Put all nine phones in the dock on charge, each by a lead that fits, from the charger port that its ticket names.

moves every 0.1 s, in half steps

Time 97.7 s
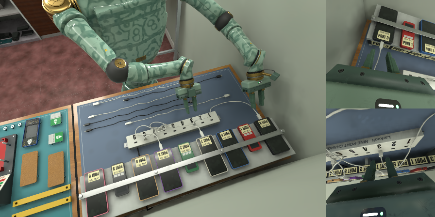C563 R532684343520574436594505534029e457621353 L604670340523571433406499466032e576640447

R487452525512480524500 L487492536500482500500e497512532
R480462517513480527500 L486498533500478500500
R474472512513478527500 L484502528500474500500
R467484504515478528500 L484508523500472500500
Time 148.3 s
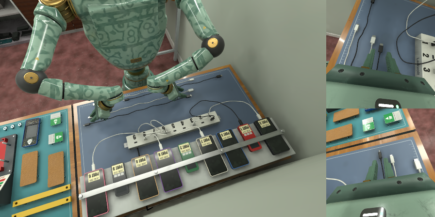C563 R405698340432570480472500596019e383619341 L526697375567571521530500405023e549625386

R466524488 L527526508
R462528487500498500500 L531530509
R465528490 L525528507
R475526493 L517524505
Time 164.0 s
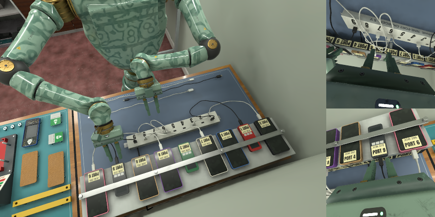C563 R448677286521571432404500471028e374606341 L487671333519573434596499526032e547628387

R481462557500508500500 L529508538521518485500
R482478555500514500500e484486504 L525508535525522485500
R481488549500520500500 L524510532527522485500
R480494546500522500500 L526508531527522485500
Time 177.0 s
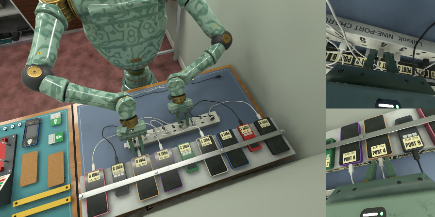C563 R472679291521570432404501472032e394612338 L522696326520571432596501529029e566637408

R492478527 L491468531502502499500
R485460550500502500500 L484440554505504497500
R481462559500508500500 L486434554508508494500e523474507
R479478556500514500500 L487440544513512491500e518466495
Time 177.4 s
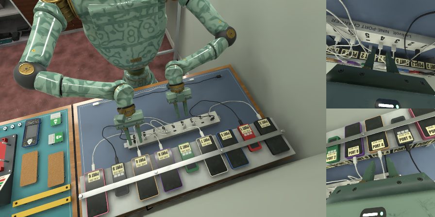C563 R468672302518570431403500475032e391609338 L519684336519573434597497524029e570634410

R476488551500518500500 L490448533520516487500
R474494553502520501500e500500500 L495454526523520486500
R470500552502524501500e506504500 L496462526525520485500
R469504549500526500500e513508500 L500472529528522483500
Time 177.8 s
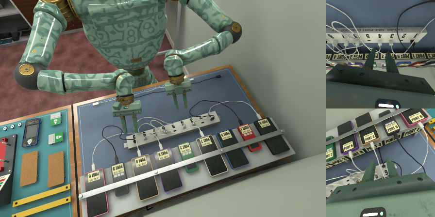C563 R462671312507571430400501491032e390609338 L518675342518582445598484508029e572626407

R466510546500528500500 L503482532528522483500
R462510543500530500500 L506490537528522483500
R462510543499530502500 L507498542527522485500
R462510543499530502500 L509504547527522485500
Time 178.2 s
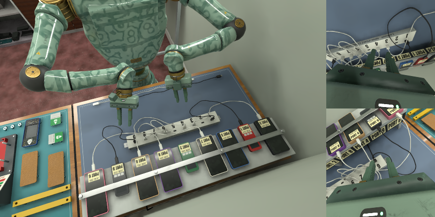C563 R454674322492571430401501512032e393612338 L519673350520589459595473487029e573621405

R462510543500530500500 L511508547526522483500
R462510543500530500500 L511508547526522483500
R462512545502530501500 L509508547527524485500
R462510545502530501500 L509508547527522485500
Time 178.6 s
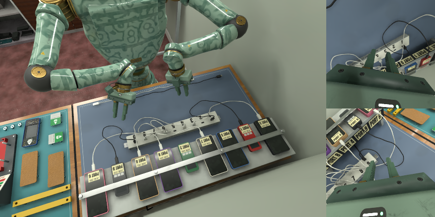C563 R446676331477571434406501534032e397612338 L522675361525593473587466464029e574618405

R462510543499530502500 L511508547526522483500
R463510541499530502500 L510508545526522483500
R462510543500530500500 L509510547527522485500
R460510543500530500500 L509510547527522485500
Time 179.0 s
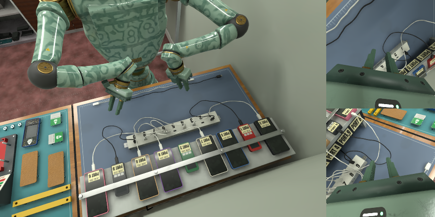C563 R438678340463571440415501553032e403607338 L524678371533593487575466443029e573615403

R460510543502530501500 L509510547526522483500
R462508543502532501500e520490502 L509510547526522483500
R462508543499530502500e518492501 L509508547525522485500
R462510545499530502500e516498503 L511508547525522485500
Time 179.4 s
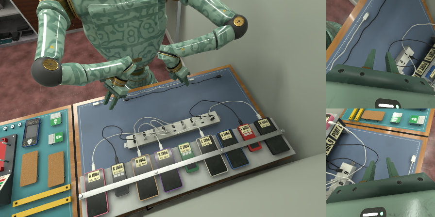C563 R429680349450570449429501571032e407605338 L526680381543590498559470425029e571614400

R464510544500530500500e510498501 L511508547525522485500
R464512544502528501500 L510508545528522483500
R465514542502528501500 L508510542528522483500
R466518538500530500500 L508514542525522485500
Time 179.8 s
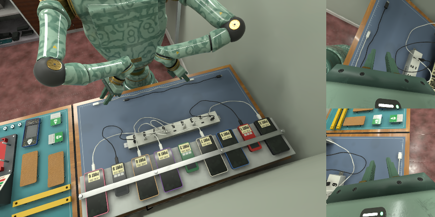C563 R421683358440570462447500585032e409605338 L528682391555583507542481411029e567613396

R468524537500528500500 L509518540525522485500
R471528535502526501500 L508522536525522485500
R474532532501524498500e480534503 L507530533523520486500
R474538530500522500500e477540506 L506538535520518487500e474540495
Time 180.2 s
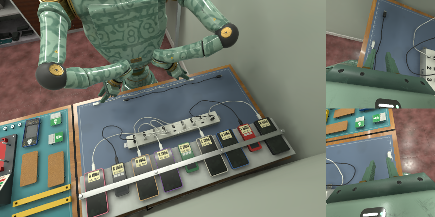C563 R415690365434571474464500593032e407610338 L530688398565575512525494403029e561617391

R475544528500516500500 L506546535515514490500e482548505
R478544525500508500500 L506548535512510493500e488548511
R487526515500504500500 L506532523
R496508505 L502510507
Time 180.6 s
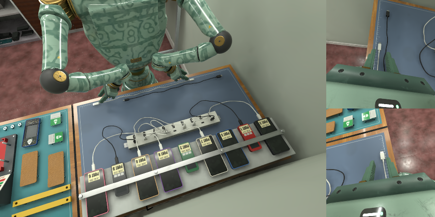C563 R411697370432570478470500595032e404618340 L532697404569571513519500402029e558626393

R499500502
hold
R498502499500500500491 L501502502500500500490
R484514497 L517512507500494500500
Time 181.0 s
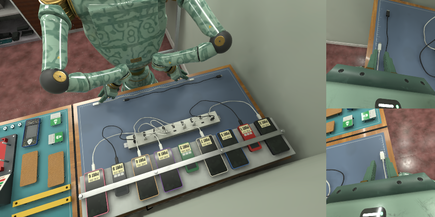C563 R411698369432570478470500595023e404619340 L532697404569571514519500402019e559626393

R471526498500502500500 L533524510500490500500
R469530499500504500500 L535530510500490500500
R473528498e457530510 L531528509500492500500
R482524497e461532513 L523524507
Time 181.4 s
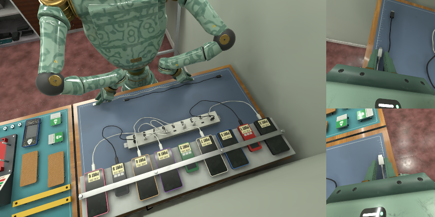C563 R404704369432570480472500596023e396624342 L539703406568571519527500404019e565630401

R488520499e472526510 L513522506500498500500
R494518500 L507518504
R498514499 L502514501
R500508500 L500508500
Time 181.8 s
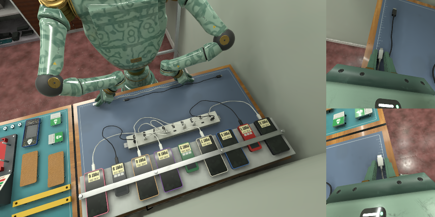C563 R403707369432570480472500596023e393628343 L541707407568571519527500404019e566633404

hold
hold
R500504500
R500500500501500498477 L500500500500500500481
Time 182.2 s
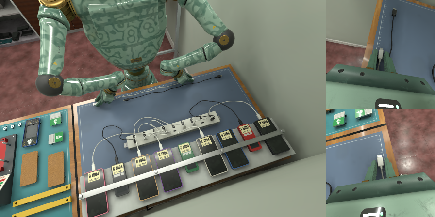C563 R403707369431570480472500596023e393628343 L541707407568570519527500404018e566633404

hold
hold
hold
R500498500 L500498500
R502484501 L498484499
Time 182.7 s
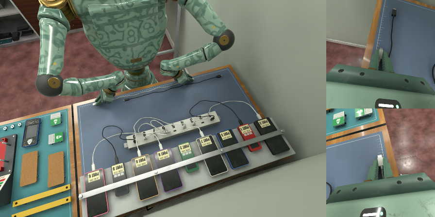C563 R403707369432570480472500596015e393628343 L541707407568570519527500404011e566633404

R504466501 L496466499
R504454501 L496454501e506468485
R503454503 L496454501500500500500
R503470503 L498470499
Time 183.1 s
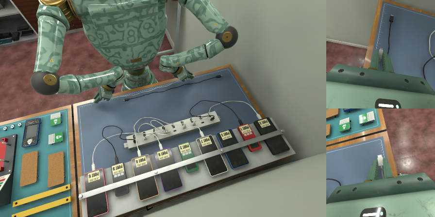C563 R404698369432571480472500596015e394621341 L540698406568571519527500404011e567626401

hold
hold
hold
R528482491495508490500 L503484484500510500500
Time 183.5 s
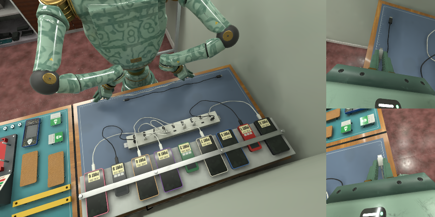C563 R404697369432570480472500596015e395620340 L540697406568571519527500404011e567625400

R553466482489516480500e503468490 L508468467500518500500
R563462479486520475500e500466492 L509462461500524500500
R559464482486520475500e500464492 L508464465500526500500
R558462482485520475500e500466494 L508466467500528500500
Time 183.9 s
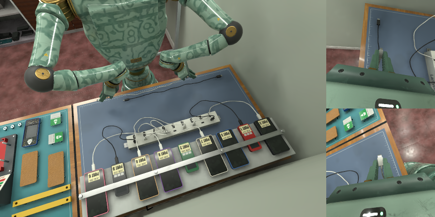C563 R417690365442579482486512598015e396612338 L542689399570571507510500401011e568619399

R558464480485522473500e497470495 L508468467500528500500
R558466480485522473500e499472496 L508468465498528499500e507468496
R558466480485520473500 L508470465498528499500
R560472480485520473500 L509472463500528500500
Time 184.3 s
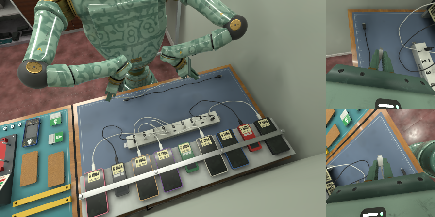C563 R430682360456588481506524597015e396605337 L544683391570571492489500401011e571613399

R562478481487522473500 L511476464500528500500
R564484479485522473500 L509482461500530500500e527516541
R565490477485520473500 L510486459500530500500e529528550
R567494478485520473500 L512488458498528499500e528530554
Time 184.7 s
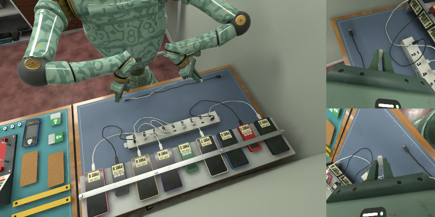C563 R444678356471593477527531591015e399604337 L546678382566571477467500405011e576615408

R567496478485520473500 L513492456498528499500
R567498478485520473500 L513494456498528499500
R567500478485522473500 L513494456500528500500
R567498478485522473500e526520505 L512496453500530500500
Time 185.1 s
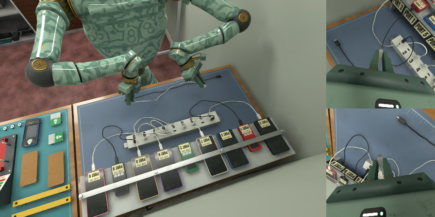C563 R459678351486594470548533581015e404605337 L549677372561571464448500414011e581619417

R567498478483520472500 L510496453500530500500
R567496478483520472500 L510496453498530501500
R567496478485520473500 L509496455499530502500
R568496476485520473500 L511496455500530500500
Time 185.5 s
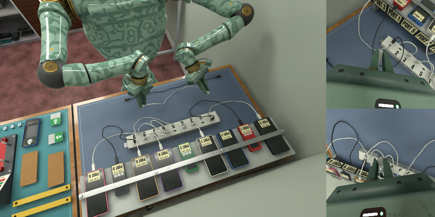C563 R474677346499592461567529568015e410609339 L551676362551571451431500428011e584615422

R568496476483522472500 L509496455500528500500
R565496477483522472500 L509496455499528502500
R565496477485520473500 L511496457499530502500
R565496477485520475500 L511496457499530502500
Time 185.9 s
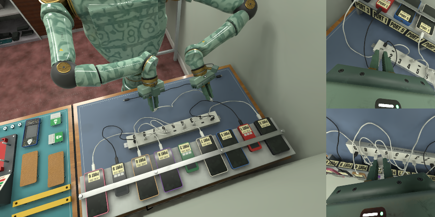C563 R489676341510586450582521553015e418612341 L554675352539571441417500445011e586611426

R565498477485520475500 L509500457500528500500
R561500476483520472500 L511504455500526500500
R554506474485520473500 L511508457499524502500
R544516469486516477500 L511510457499520502500
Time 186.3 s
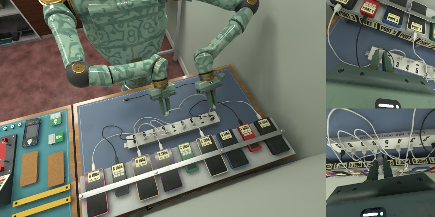C563 R502677335517577439593508536015e427617345 L556676342527571435407500462011e587609427

R539526468489514482500 L511512455500518500500
R528540460491510487500 L512518453500512500500
R516550461494506492500 L513522456
R505534476 L508516473500502500500
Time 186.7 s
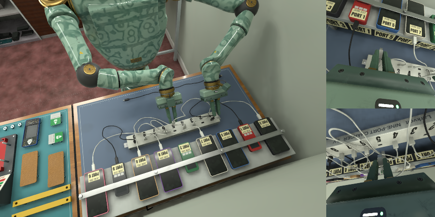C563 R509685327519571433596501528015e431623349 L559680332520571432404500471011e586609422

R500512492 L502504492
L498498501
hold
hold
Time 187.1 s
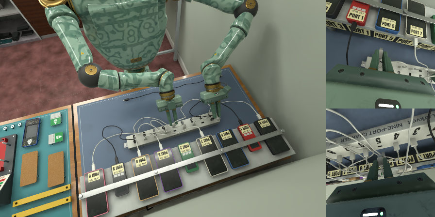C563 R509686326520571432596500528015e431624350 L559680331520571432404500472011e585610422

hold
hold
R498500499
R498500499
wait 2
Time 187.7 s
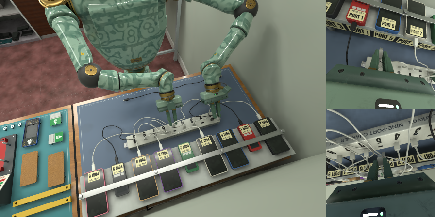C563 R509687326519571432596501528015e431624350 L559680330520571432404500472011e585610422

R505514506501498498500 L503494482
R508528507 L504488464499500502500
R506530502 L506488458
R503526497 L506488460
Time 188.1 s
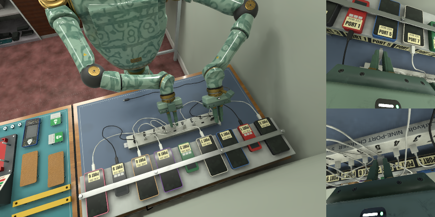C563 R511692326520571433596500529015e432627352 L560678323520571432404499471011e584609418

R502516492e507502504 L506490466
R502506492e506496502 L504494472
R501506496e504500501 L504498478
R501510498 L505498485
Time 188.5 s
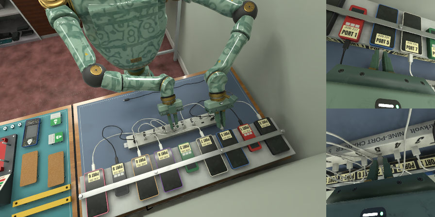C563 R511694325521571432596500529015e433627352 L561677317519571432404499472011e581608413

R501510498 L503502490
R501512498 L502504494
R501518498 L503504488498500499500
R500522500 L505502485e496496493
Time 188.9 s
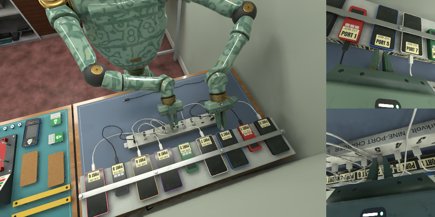C563 R511695324521569431596500529015e434628353 L562678316520571432404499471011e581608412

R499522502506500500500 L504502487e496496493
Le497500495
hold
hold
R503510505
